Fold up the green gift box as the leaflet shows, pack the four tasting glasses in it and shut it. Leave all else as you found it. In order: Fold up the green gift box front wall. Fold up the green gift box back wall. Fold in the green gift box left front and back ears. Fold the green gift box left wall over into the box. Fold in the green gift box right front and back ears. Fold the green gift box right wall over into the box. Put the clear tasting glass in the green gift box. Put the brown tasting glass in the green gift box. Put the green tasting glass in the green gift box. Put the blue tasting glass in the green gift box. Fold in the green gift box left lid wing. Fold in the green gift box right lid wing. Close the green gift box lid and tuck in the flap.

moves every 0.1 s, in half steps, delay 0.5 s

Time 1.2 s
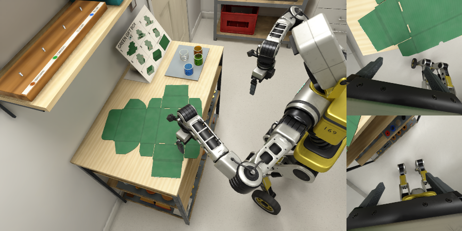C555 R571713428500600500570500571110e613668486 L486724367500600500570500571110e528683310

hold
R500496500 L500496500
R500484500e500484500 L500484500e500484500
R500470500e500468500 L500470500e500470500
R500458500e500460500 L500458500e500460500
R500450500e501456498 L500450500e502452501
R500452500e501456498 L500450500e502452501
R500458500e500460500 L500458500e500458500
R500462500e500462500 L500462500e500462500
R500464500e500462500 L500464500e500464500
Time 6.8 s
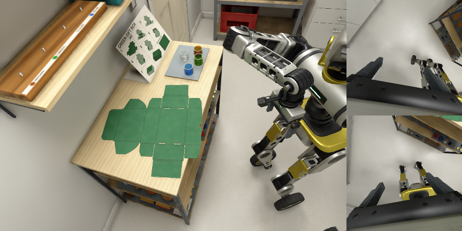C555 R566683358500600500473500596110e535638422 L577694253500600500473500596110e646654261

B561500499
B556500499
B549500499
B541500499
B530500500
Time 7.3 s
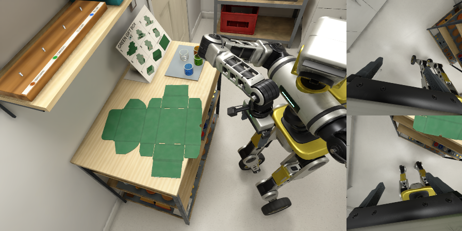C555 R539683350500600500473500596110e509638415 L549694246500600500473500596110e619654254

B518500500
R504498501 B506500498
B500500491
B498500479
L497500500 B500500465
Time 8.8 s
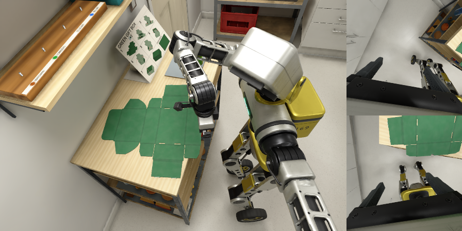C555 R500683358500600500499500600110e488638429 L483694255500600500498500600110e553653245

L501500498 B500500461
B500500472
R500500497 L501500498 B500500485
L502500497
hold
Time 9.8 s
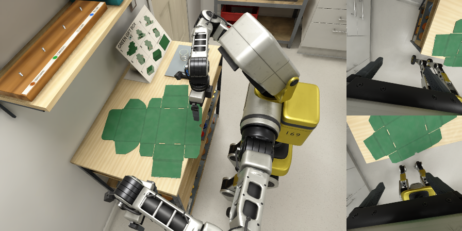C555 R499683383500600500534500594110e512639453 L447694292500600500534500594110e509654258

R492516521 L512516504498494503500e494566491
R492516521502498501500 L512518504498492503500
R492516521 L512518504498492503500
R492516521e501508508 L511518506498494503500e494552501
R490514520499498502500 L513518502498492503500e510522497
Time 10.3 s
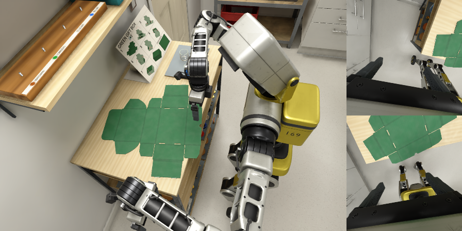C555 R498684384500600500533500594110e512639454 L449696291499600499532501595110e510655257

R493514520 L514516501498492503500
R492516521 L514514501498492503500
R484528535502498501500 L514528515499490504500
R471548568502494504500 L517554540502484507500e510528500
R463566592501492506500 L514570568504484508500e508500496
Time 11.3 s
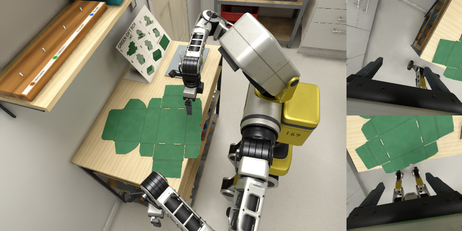C555 R490698402497600501529500596110e516648468 L456711299491600496513505599110e510682256

R459570594502494504500 L482544611503502502500
R457574598502492504500 L486546615503502502500
R458572596501492506500 L492548611503504502500
R463572590502492507500e525526516 L498550603e434514598
R467570580502494507500 L500552593503504500500e445530586
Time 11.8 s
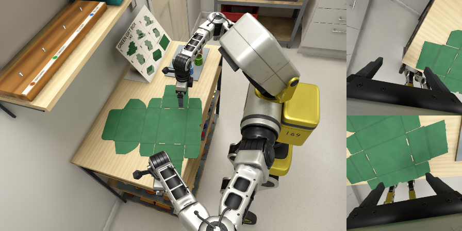C555 R480717428492600501522501598110e526662484 L453725325487599499509503600110e499652264

R473568562502496504500 L503554570e459530572
R480566543500498503500 L502554547
R489564522500498503500 L499552524
R496560509 L500534507e492512521
R498536503 Le500498507
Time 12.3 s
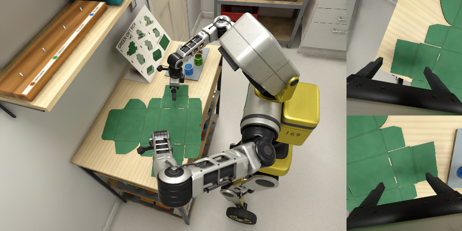C555 R469735452488599501515500599110e534672492 L451738352486599500511502599110e476643294

L497500500502500501500
L500500500
hold
R500500500
hold
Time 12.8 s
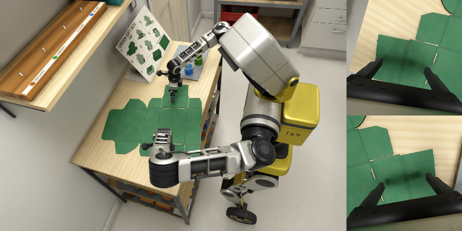C555 R465755463487599502512500599110e535680491 L452752363487599501512501599110e468650308

L498498499
L495494494499500502500
L488490483498498503500
L482482471496496505500
L474474461495492506500
L472466451494490508500
L469460442494488508500
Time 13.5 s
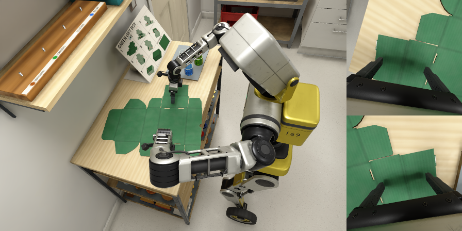C555 R465755463486599502513500599110e535681491 L452752363486599502512500599110e468649308

L470454433493488510500
L474450425493486510500
L478446423494484508500
L486446419495482506500
L493450420495482506500
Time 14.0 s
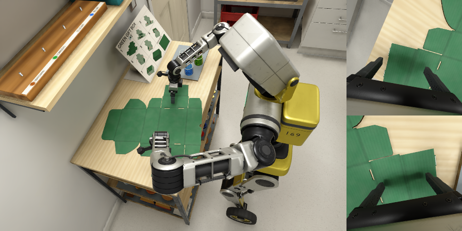C555 R465755463486599502513500599110e535681491 L447746354481598497507504600110e471645302

L503454422498482503500
L511458428500482503500
L520466437503484500500
L526474449506488499500
L530480463508490496500
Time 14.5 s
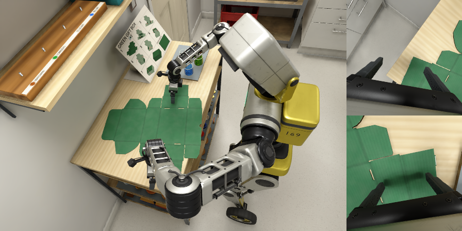C555 R465755463486599502513500599110e535681491 L440731333474596489492509599110e482640285

L535488476509494494500
L536494492512498494500
L534496505514502495500
L532498517514506495500
L531498528514512495500
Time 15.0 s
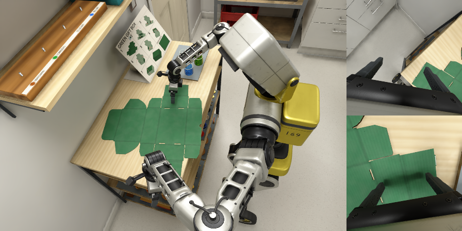C555 R465755463486599502513500599110e535681491 L444721315474596487477507597110e498645267

L528496539514516495500e498566499
L526494545512518497500e488564506
L525492546511520498500e483564512
L521488548510522500500
L520488547509522502500
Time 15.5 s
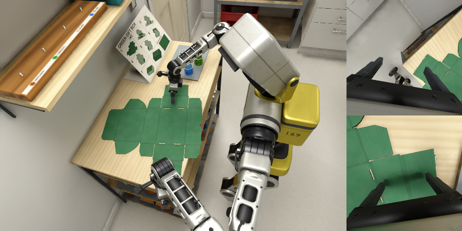C555 R465755463486599502513500599110e535681491 L453718314479598499477496597110e508664256

L518486546506522502500
L516486542506520502500
L514486538505520504500
L512486531502518504500
L510488527502514504500
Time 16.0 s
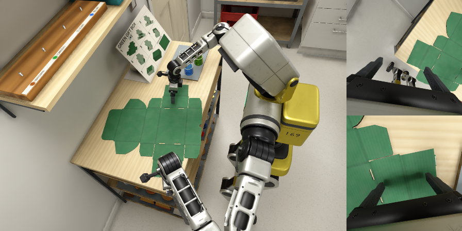C555 R465755463486599502513500599110e535681491 L460716326482597514494485599110e505682258

L507490520503512502500
L505492514502508501500
L503496510502504501500
hold
L500500500500500500500
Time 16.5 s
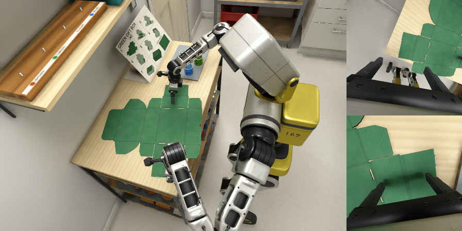C555 R465755463486599502513500599110e535681491 L464713336483596521513481597110e497691264

hold
hold
L485536524493498500500e478514526
L471574548487496498500e457526550
L466586559485494496500e452540564
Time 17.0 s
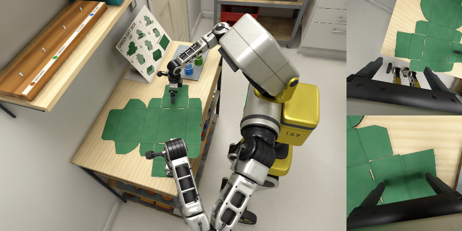C555 R465755463486599502513500599110e535681491 L466711341483595524521480596110e495693267

L467586558485494496500e457538568
L468586556484494498500e461532568
L468586556486494499500e468532569
L471588548488494499500e483538560
L478586536491496498500
R497502500 L489574522
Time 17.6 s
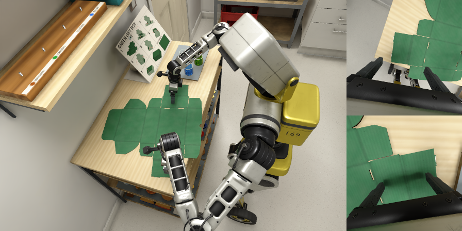C555 R465755463486599502513500599110e535681491 L460726351485598514517488598110e487698276

R497506500 L494560511499500502500
R500516500 L498548503
R503526500 L500538500
R512522497500504500500 L496520499500504500500
R526510495500510500500 L490510500500510500500
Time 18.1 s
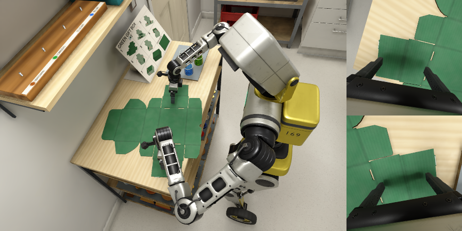C555 R465755463486599502513500599110e535680491 L452749363487599502513499599110e480708293

R551510486500520497500 L480510500500520500500
R570510480500528497500 L474510501500526500500
R576510475500530497500e537498520 L472510501500530500500
R578510473498528496500e532496517 L473510502500530500500
R568510473498524496500 L474510505500526500500
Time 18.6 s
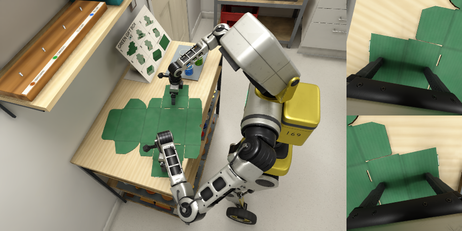C555 R465758462485599502514500599110e535682491 L452758364486599502514500599110e482711295

R554506478500520497500 L478506506500520500500
R534494485 L488494503
R512478491 L500478503502504501481
R484466478 L534456511514502498500
R464468461498498499500 L570452520529502494465
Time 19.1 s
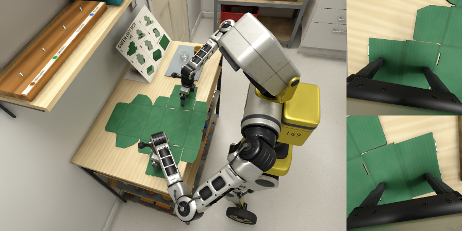C555 R483758457486599506538500593110e544681496 L446758364487599505538500592110e480709295

R454480448500494500500 L595472524537502490500
R449494442500492500500 L608494529543502490474
R447500440500494500500e432502457 L616502532546502489500e556506435
R447500440500494500500e436502452 L617502530546502489474
R447500440500494500500e443502452 L617500528544504488500
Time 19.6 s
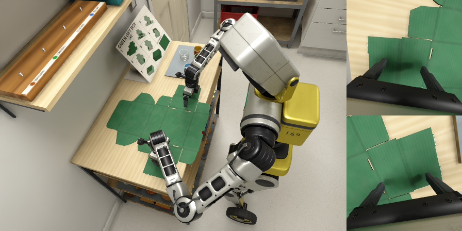C555 R487754452487599506544500590110e545681497 L447753366489599510545496589091e480708294

R448502439500494500500 L617502528543504490489
R451512446499494502500 L611518518534502491500
R458522453499494502500 L600532510523502492500
R476518472 L561524506512502497500
L520508500
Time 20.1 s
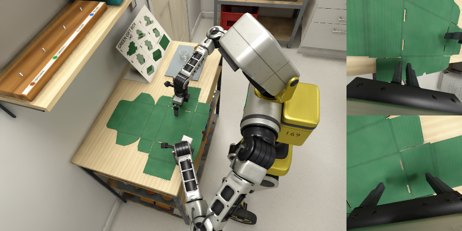C555 R472752435488599505538500592110e527681486 L479750375498586552545454577011e494709278

hold
hold
R500500500
hold
hold
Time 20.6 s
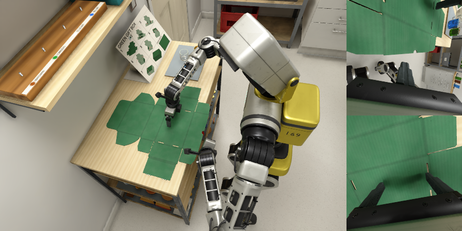C555 R462755423487599504534500594110e516684473 L503754378504571570543435563000e508711269

hold
L497502500
hold
L500500500
hold
R492506504
R480520510
R478528509500498500500
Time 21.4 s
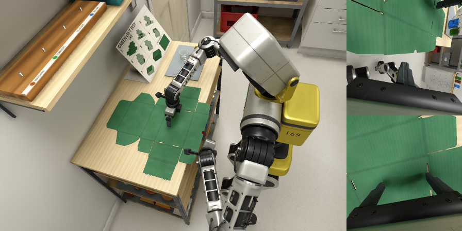C555 R462755423487599504534500594110e516684473 L503755378504571570543436563000e508711268

R489526504 L502500501500498500500
R500520500
R504522498
R513522492
R529522484
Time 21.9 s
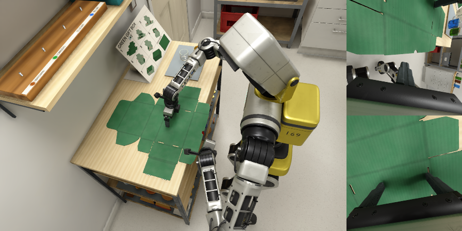C555 R459758425487599504534500594110e516685472 L502755378504571570543436563000e508711268

R534522481 L499500502
R527522488
hold
hold
hold
